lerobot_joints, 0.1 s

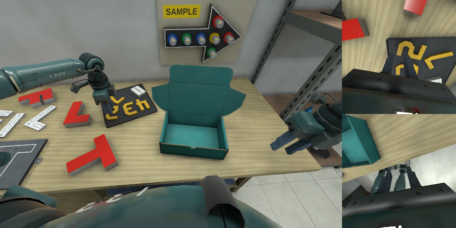R joints 53 59 -47 114 89 -97 41, 402 -239 141, -4 26 -97, 13 -96 -26, 40. L joints 81 64 -91 88 -94 81 -39, 475 398 72, -1 0 -100, 89 45 -1, 27. Torso joints 380. Base. Head 15 46. Camera 107 21 509, 67 18 -72, 26 -97 0
{"right_j1.pos": 52.7, "right_j2.pos": 58.9, "right_j3.pos": -46.5, "right_j4.pos": 114.0, "right_j5.pos": 89.0, "right_j6.pos": -96.9, "right_j7.pos": 41.0, "right_grip.pos": 36, "left_j1.pos": 81.0, "left_j2.pos": 64.5, "left_j3.pos": -91.3, "left_j4.pos": 88.3, "left_j5.pos": -93.5, "left_j6.pos": 81.2, "left_j7.pos": -39.0, "left_grip.pos": 25, "t1.pos": 380.0, "forward.pos": 0.0, "left.pos": 0.0, "turn_left.pos": 0.0, "pan.pos": 15.0, "tilt.pos": 46.0}

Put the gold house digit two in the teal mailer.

{"right_j1.pos": 52.8, "right_j2.pos": 58.9, "right_j3.pos": -46.5, "right_j4.pos": 114.0, "right_j5.pos": 89.0, "right_j6.pos": -96.9, "right_j7.pos": 41.0, "right_grip.pos": 36, "left_j1.pos": 77.7, "left_j2.pos": 62.8, "left_j3.pos": -92.1, "left_j4.pos": 85.4, "left_j5.pos": -94.6, "left_j6.pos": 77.3, "left_j7.pos": -41.0, "left_grip.pos": 25, "t1.pos": 380.0, "forward.pos": 0.0, "left.pos": -0.1, "turn_left.pos": 0.0, "pan.pos": 14.9, "tilt.pos": 46.0}
